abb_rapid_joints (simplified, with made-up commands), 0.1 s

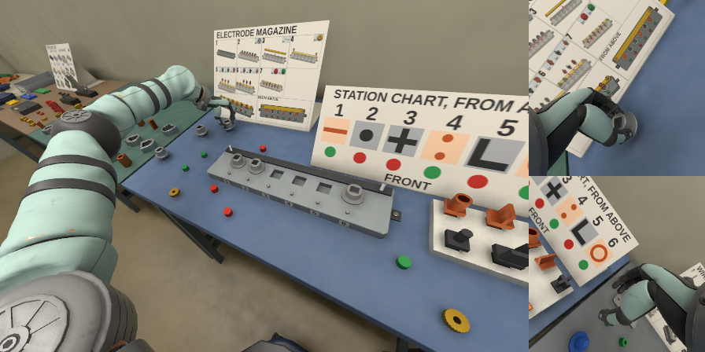R joints 104 99 -72 112 111 -72 50, 564 -321 136, 0 0 -100, 98 21 0, 42, tips 13 12 104, 18 66 105, 3 66 106. L joints 97 81 -90 51 143 -58 -17, 678 513 33, 0 0 -100, -97 26 0, 24, tips 13 -20 104, 18 -56 105, 3 -57 105. Torso joints 111. Base. Head 30 32. Camera 236 46 387, 53 43 -73, 48 -86 -16
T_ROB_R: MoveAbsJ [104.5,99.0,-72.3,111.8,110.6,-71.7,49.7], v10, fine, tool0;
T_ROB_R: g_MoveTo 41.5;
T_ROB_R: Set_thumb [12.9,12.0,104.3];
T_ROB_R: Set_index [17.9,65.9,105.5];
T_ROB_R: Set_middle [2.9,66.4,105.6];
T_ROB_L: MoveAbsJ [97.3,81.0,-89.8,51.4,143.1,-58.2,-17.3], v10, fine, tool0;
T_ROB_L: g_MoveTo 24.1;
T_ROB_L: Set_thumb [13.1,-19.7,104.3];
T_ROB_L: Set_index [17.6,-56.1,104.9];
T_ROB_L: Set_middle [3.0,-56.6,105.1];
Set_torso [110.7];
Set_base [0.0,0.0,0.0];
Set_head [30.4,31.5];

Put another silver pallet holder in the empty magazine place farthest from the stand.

T_ROB_R: MoveAbsJ [104.5,99.2,-72.2,111.9,110.6,-71.6,49.7], v10, fine, tool0;
T_ROB_R: Set_thumb [13.0,12.1,104.3];
T_ROB_R: Set_index [17.9,66.0,105.5];
T_ROB_R: Set_middle [2.9,66.4,105.5];
T_ROB_L: MoveAbsJ [98.2,83.3,-89.7,55.6,141.9,-57.4,-16.3], v200, fine, tool0;
T_ROB_L: g_MoveTo 8.7;
T_ROB_L: Set_thumb [14.1,-35.5,100.2];
T_ROB_L: Set_index [17.0,-46.7,102.0];
T_ROB_L: Set_middle [3.4,-51.1,103.1];
Set_base [0.1,0.0,0.0];
